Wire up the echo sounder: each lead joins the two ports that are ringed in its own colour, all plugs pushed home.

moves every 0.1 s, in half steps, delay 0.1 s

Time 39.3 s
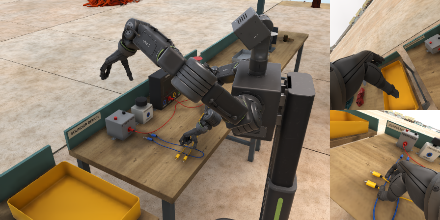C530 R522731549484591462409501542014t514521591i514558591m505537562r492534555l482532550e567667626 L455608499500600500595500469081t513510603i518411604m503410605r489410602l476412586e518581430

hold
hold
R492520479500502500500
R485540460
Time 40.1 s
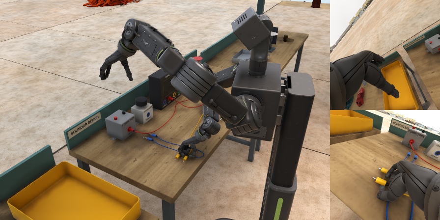C530 R520739543483591462409500541014t514521591i514558591m505537562r492534555l482532550e564674620 L455608499500600500595500469081t513510603i518411604m503410605r489410602l476412586e518581430

R492512506
R497510503
hold
hold
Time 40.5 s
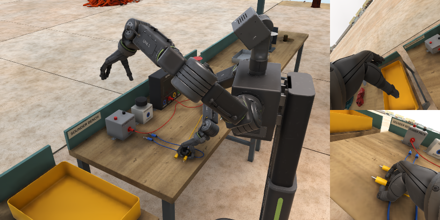C530 R519742544483591462409500541014t514521591i514558591m505537562r492534555l482532550e563675619 L455608499500600500595500469081t513510603i518411604m503410605r489410602l476412586e518581430

hold
R502500501
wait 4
R502498499t500504500i500496500
Rt500505500i501495500
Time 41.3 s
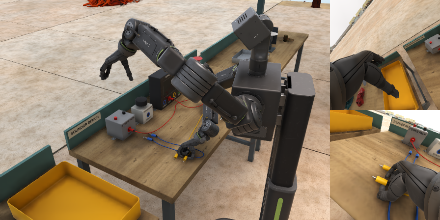C530 R519742544483591462409500541014t515521591i514558591m505537562r492534555l482532550e563675619 L455608499500600500595500469081t513510603i518411604m503410605r489410602l476412586e518581430

R504496499i501495500
Ri501495500
Ri500495500
Rt500502500i500495500
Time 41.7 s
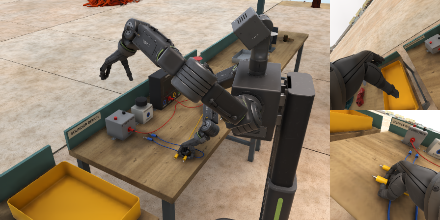C530 R519742543483591462409500541006t515526591i515552592m505537562r492534555l482532550e563675619 L455608499500600500595500469081t513510603i518411604m503410605r489410602l476412586e518581430

Rt500500499i500498499l500501500
Rt500504497i501496497m500500498r500501498l500501499
Rt501508495i502493495m500500497r500500497l501500498
Rl501500498
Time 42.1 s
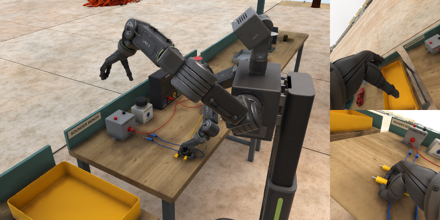C530 R519742543483591462409500541005t514526590i515549591m505537561r492534554l482533549e563675619 L455608499500600500595500469081t513510603i518411604m503410605r489410602l476412586e518581430

R502494499t501509497i501492497m500500497r500500498l501500498
R502486501r500500498l500500498
R498466508i501491496m500500497r500500498l500500498
R494446521500502500500r500500498l500500498
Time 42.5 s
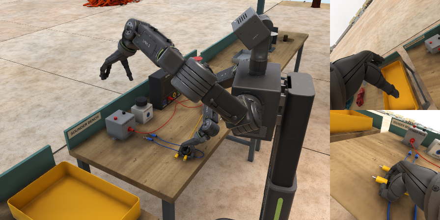C530 R519740543483591462409500541003t515527590i515549591m505537558r492534552l482533546e563675619 L455608499500600500595500469081t513510603i518411604m503410605r489410602l476412586e518581430

R483434549499506498500m500500497r500500498e509444540
R476434574497514495500e519432549
R467442597495532488500m500500498r500501498l500501498e526432547
R463456610492548483500e530442540
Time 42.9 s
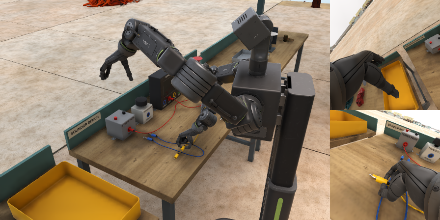C530 R516730552483591462411502546003t515527590i515549591m505537554r492534550l482533545e565667625 L455608499500600500595500469081t513510603i518411604m503410605r489410602l476412586e518581430

R458466621491560481500e532450534
R456474629489564482500m500501499r500501499l500501499e533454531
R454480634486564483500e532458526
R453484638484564485500e529460523
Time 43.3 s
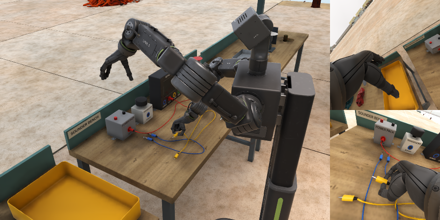C530 R508724573480591463432514572004t515527590i515549591m505537553r492535548l482534543e571658632 L455608499500600500595500469081t513510603i518411604m503410605r489410602l476412586e518581430

R453486638482564484500
R455486633481566486500r499501499
R460486620482562490500
R467486605483558493500
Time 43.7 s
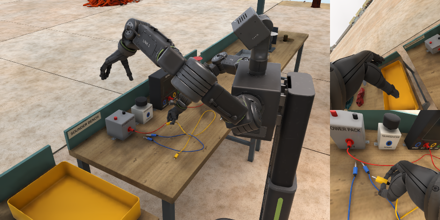C530 R500722596474588462466529589004t515527590i515549591m505538553r491536547l482535543e576651635 L455608499500600500595500469081t513510603i518411604m503410605r489410602l476412586e518581430

R476486582485548494500
R482488559487538496500
R490490535492524498500
hold
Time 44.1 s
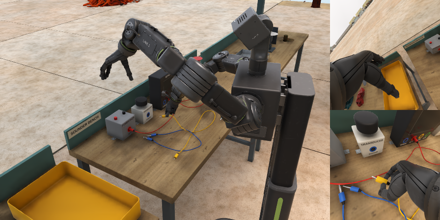C530 R495720610466586462492538592004t515527590i515549591m505538553r491536547l482535543e577650636 L455608499500600500595500469081t513510603i518411604m503410605r489410602l476412586e518581430

hold
hold
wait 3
R501500496
hold
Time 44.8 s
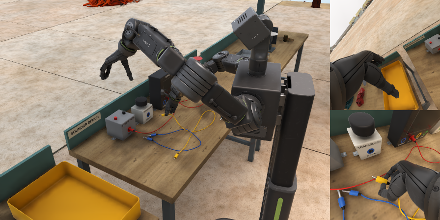C530 R495720611465586462495538592004t515527590i515549591m505538553r491536547l482535543e577649636 L455608499500600500595500469081t513510603i518411604m503410605r489410602l476412586e518581430

hold
hold
B500499499
B502494490
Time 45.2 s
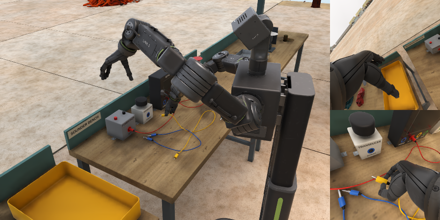C530 R495720611465586462495538592004t515527590i515549591m505538553r491536547l482535543e576650636 L455608499500600500595500469081t513510603i518411604m503410605r489410602l476412586e518581430

B506483473
B509472456
B511464444
B512461438
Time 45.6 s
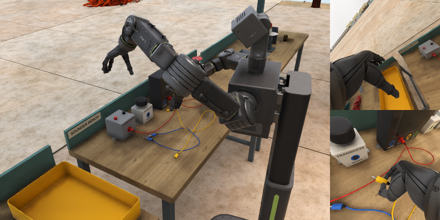C530 R504720627462586466504538593004t515527590i515549591m505538553r491536547l482535543e585650644 L455608519500600500592500460081t513510603i518411604m503410605r489410602l476412586e513581443

B511463441
B509469451
B506479467
B503491485
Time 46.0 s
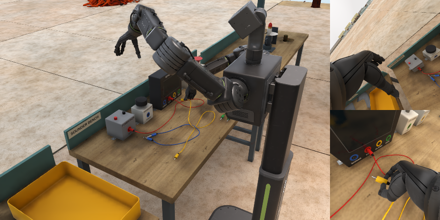C530 R526721658457586472518539590004t515527590i515549591m505538553r491536547l482535543e610650660 L461608561500600499584500446081t513510603i518411604m503410605r489410602l476412586e504581473

hold
hold
hold
hold
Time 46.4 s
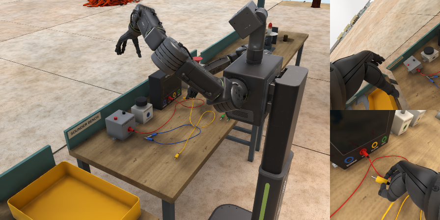C530 R527720658457586473519538590004t515527590i515549591m505538553r491536547l482535543e613650662 L460608560500600500583500445081t513510603i518411604m503410605r489410602l476412586e503582478

hold
hold
hold
hold
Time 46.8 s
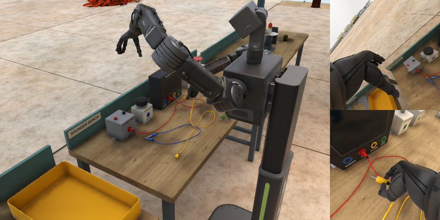C530 R528720660456586473519538590004t515527590i515549591m505538553r491536547l482535543e613650662 L461608562500600500583500445081t513510603i518411604m503410605r489410602l476412586e503581478

R495512538496516501500
R490528583491532503500
R486540617488542505500
R482544624488546507500
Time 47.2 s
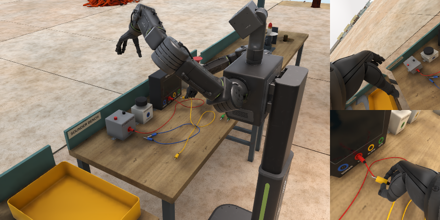C530 R526723667453585475528542586004t515527590i515549591m505538553r491536547l482535543e612650661 L461608561500600500583500445081t513510603i518411604m503410605r489410602l476412586e503581478

R467546618489548507500
R457546604489548507500
R465534569494534507500
R480516534
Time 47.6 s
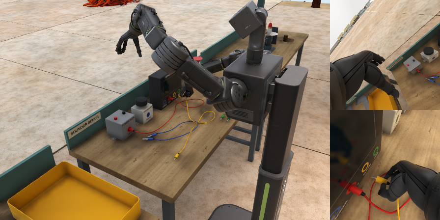C530 R520731687444581482548549573004t515527590i515549591m505538553r491536547l482535543e603655659 L461608562500600500583500445081t513510603i518411604m503410605r489410602l476412586e503581478

R495504509
hold
hold
hold
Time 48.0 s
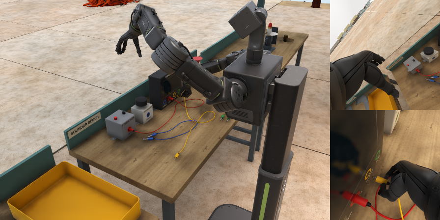C530 R519732690442580485551550570004t515527590i515549591m505538553r491536547l482535543e599657658 L461608562500600500583500445081t513510603i518411604m503410605r489410602l476412586e503581478

hold
R497500503502502501500
R493500508501502502500e484498497
R491500510
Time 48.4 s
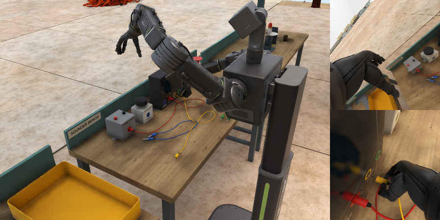C530 R518732690442580486551550570004t515527590i515549591m505538553r491536547l482535543e599658658 L461608562500600500583500445081t513510603i518411604m503410605r489410602l476412586e503581478

R489500507
R488498507
R489498507
R493496504
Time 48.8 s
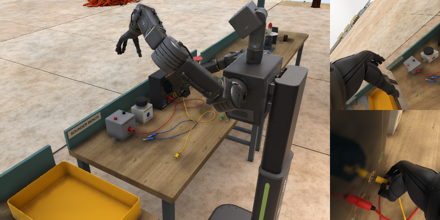C530 R516733692441580486551550570004t514527590i515549591m505538553r491536547l482535543e596657657 L461608562500600500583500445081t513510603i518411604m503410605r489410602l476412586e503581478

hold
hold
hold
R498498499t502510496i502489493
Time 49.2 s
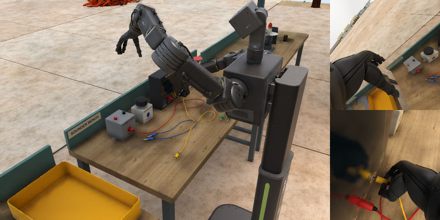C530 R516732692441580486551550570004t514527590i515549591m505538553r491536547l482535543e595658657 L461608562500600500583500445081t513510603i518411604m503410605r489410602l476412586e503581478

R496498501502502501500t504518491i504483488m500500501r500500501l500500501
R493498502507504506500t504522487i503479483
R491498502509508511500i502479482m500500499
R491496502507506511500t505523486i504478482m500500499r500500499
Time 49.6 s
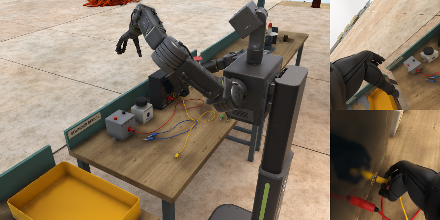C530 R515733693440579488551550570003t514528590i516549591m505538554r491536548l481535543e595658657 L461608562500600500583500445081t513510603i518411604m503410605r489410602l476412586e503581478

R491496503504504507500i505478483l500500499
R488494505
R484494506
R481494507
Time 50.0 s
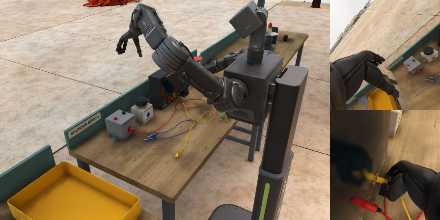C530 R514732694437577492551550570003t513528590i515549591m505538553r491536547l481535543e595658657 L461608562500600500583500445081t513510603i518411604m503410605r489410602l476412586e503581478

R481496507
R486496506
Rt505523485
hold
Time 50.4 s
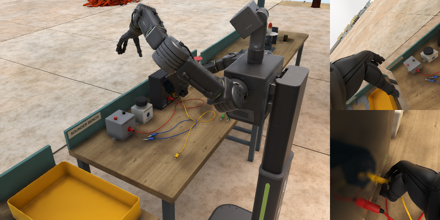C530 R513732694437577492551550570003t512528590i515549592m505538553r491536547l481535542e593659656 L461607561500600500583500445081t513510603i518411604m503410605r489410602l476412586e503581478

hold
hold
hold
R496498499t504512494i503487493
R502496494t501500500i500499500
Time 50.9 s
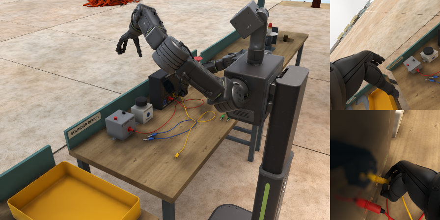C530 R512732694437577492552550570003t510529590i515550592m505538553r491536547l481535542e593659656 L461608562500600500583500445081t513510603i518411604m503410605r489410602l476412586e503581478

R504496493t500499500i500501500
R506494493t500498500i500501500
R513488491t500498500i500501500
R520480489t500497500i500502500
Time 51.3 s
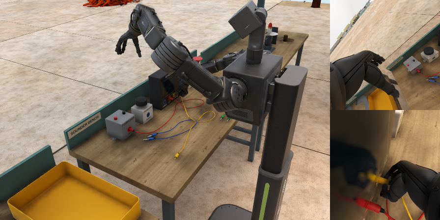C530 R513731694436577492551550570006t510527590i515553593m505538553r491536547l481535542e595658657 L460608562500600500583500445081t513510603i518411604m503410605r489410602l476412586e503581478

R528470481503492497500t501494501i499506499m500499504r500500502l501499503
R532462470506484495500t502495500i499507498m500500505r500499503
R530458455511470493500t503497501i499504499m500500505r500498506l501499505
R524456440515456490500i500501500m500500505r500500504l500499503e541468516
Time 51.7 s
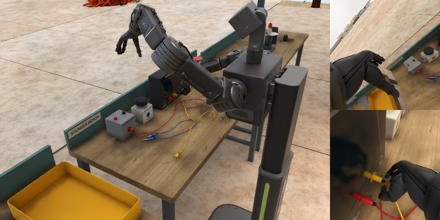C530 R517727691438578490548547574014t512521590i514559591m505537557r491535549l482534545e600656659 L461608562500600500583500445081t513510603i518411604m503410605r489410602l476412586e503581478

R511460422520446487500t502500500i500499500m500499504r500500502e532470512
R497464403522440488500t501500500m500499503r500500502l500500501e519478508
R483470387524438488500i500499500m500500502l501500501e503488503
R470476376526436491500l501500501e484494499
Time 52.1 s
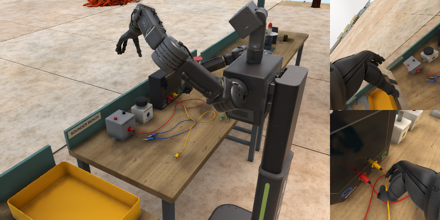C530 R519720677448584482525535590014t514521590i514558591m505536561r491534553l482533548e607651661 L461608562500600500583500445081t513510603i518411604m503410605r489410602l476412586e503581478

R460486367527436493500r500500502l500500501e464500496
R449494362526436497500l500500502
R441502355527436500500
R435508354526436504500e425522478
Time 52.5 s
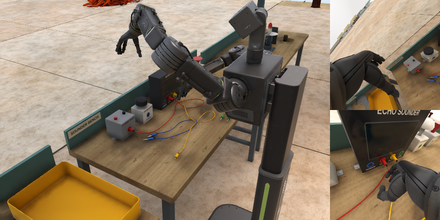C530 R512718655459589479490519598014t514521591i514558592m505537562r491534555l482533550e603651661 L461608562500600500583500445081t513510603i518411604m503410605r489410602l476412586e503581478

R431512352526436505500e419524472
R429518354523440507500e413528464
R429524354519454508500e404536451
R428530356511472505500e398542436
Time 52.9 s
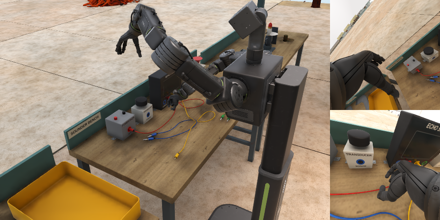C530 R500721630465591478455504589014t514521591i514558592m505537562r491534556l482533550e589655656 L461608562500600500583500445081t513510603i518411604m503410605r489410602l476412586e503581478

R433534361505486504500e399546424
R440538372e409546419
R453536392e427542424
R467532415e448534437
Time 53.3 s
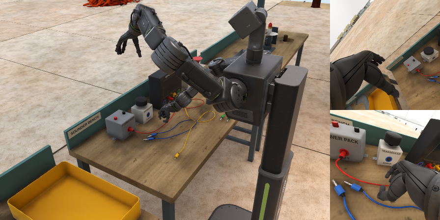C530 R488727607465591478447500585014t514521591i514558592m505537562r491534556l482533550e573662644 L460608561500600500583500445081t513510603i518411604m503410605r489410602l476412586e503581478

R482522447
hold
hold
hold
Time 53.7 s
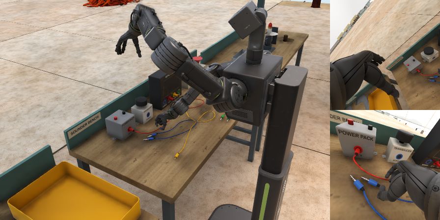C530 R485731598465591479447500585014t514521591i514558592m505537562r491534556l482533550e566667636 L460608561500600500583500445081t513510603i518411604m503410605r489410602l476412586e503581478

hold
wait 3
R503498503
hold
hold
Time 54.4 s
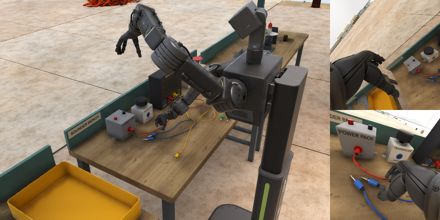C530 R485731598465591478447500585014t514521591i514558592m505537562r491534556l482533550e566667636 L460608561500600500583500445081t513510603i518411604m503410605r489410602l476412586e503581478

hold
R479518494
R460538488500502500500
R460552488
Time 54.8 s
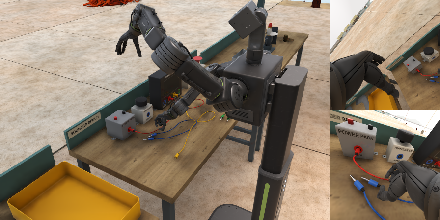C530 R483733598465591478447500585014t514521591i514558592m505537562r491534556l482533550e565667635 L461608562500600500583500445081t513510603i518411604m503410605r489410602l476412586e503581478

R477550493
R494540498e494516477
R502526501
hold
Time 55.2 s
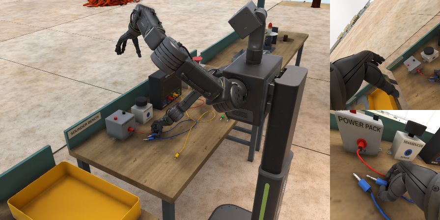C530 R479741596465591479448500585014t514521591i514558592m505537562r491534556l482533550e562672628 L460608561500600500583500445081t513510603i518411604m503410605r489410602l476412586e503581478

hold
R502502499
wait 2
R504500499t501503500i500498501
R505498497t501505500i501496501
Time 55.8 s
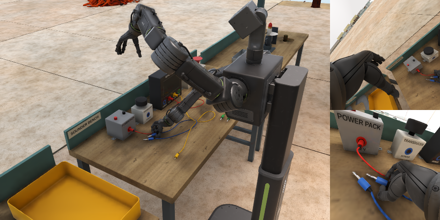C530 R479742596465591479448500585014t514521591i514558591m505537562r491534556l482533550e562672627 L460608561500600500583500445081t513510603i518411604m503410605r489410602l476412586e503581478

Ri500495500
Rt500503500i500495500
R502498499i500495500
Rt500501500i501495500
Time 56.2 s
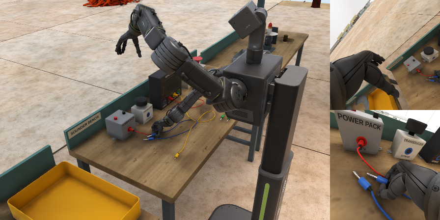C530 R479742596465591479448500585007t515526591i515553592m505537562r491534556l482533550e562672628 L460608561500600500583500445081t513510603i518411604m503410605r489410602l476412586e503581478

Rt500502500i501495500
Rt500500499i500498499
Rt501504498i501494497m500500499r500500498l501500498
R502498501t501509496i502491495m500500497
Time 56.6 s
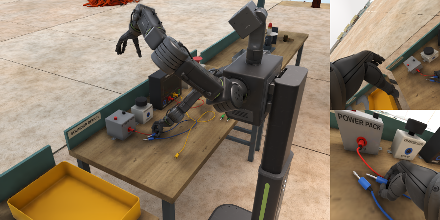C530 R479741596465591479448500585005t515526591i515550592m505537562r491534556l482533550e562672628 L460608561500600500583500445081t513510603i518411604m503410605r489410602l476412586e503581478

R502494501t501510496i502490495r500500497l501500498
R502486501m500500497l501500498
R502478501m500500497r500500498
R504470501r500500498l500500498
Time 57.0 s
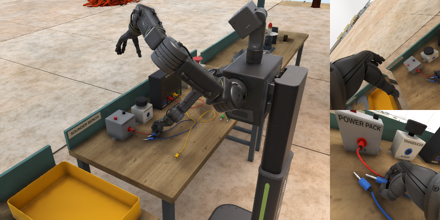C530 R479740596465591479448500585003t515527590i516549591m505537559r492534553l483533547e562672628 L460608561500600500583500445081t513510603i518411604m503410605r489410602l476412586e503581478

R504464501m500500497r500500498l500500498
R502460501
R502470501m500500498r500500498l500500498
Rm500500498r500500498
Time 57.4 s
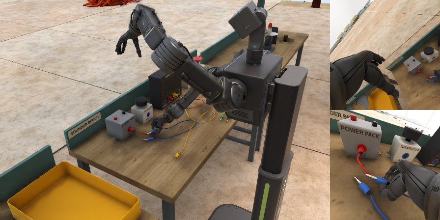C530 R479735596465591479448500585003t515527590i516549591m505537555r492534550l482533545e562669630 L460608561500600500583500445081t513510603i518411604m503410605r489410602l476412586e503581478

R502494499
hold
Rm500501499r500501499l500501499
hold
R503496503494500498500
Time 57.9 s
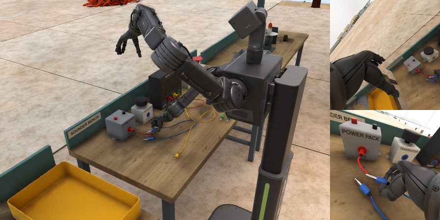C530 R479733596465591479448500585004t515527591i516549591m505537553r492534548l482534544e562669631 L460608561500600500583500445081t513510603i518411604m503410605r489410602l476412586e503581478

R501488504486502492500e499486510
R501480511475506486500r500501499l500501499e499478516
R499470516464514481500
R501464532459524477500
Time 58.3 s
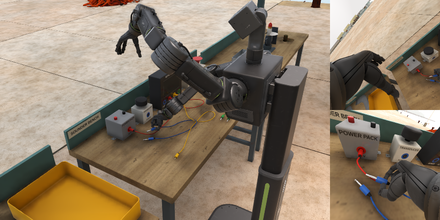C530 R479732597469591471450510586004t515527591i516549591m505538553r492535548l482535543e562667632 L460608561500600500583500445081t513510603i518411604m503410605r489410602l476412586e503581478

R503458553458536479500
R510458580461546482500
R523462607464552487500e538482547
R539472628467556490500e554484556
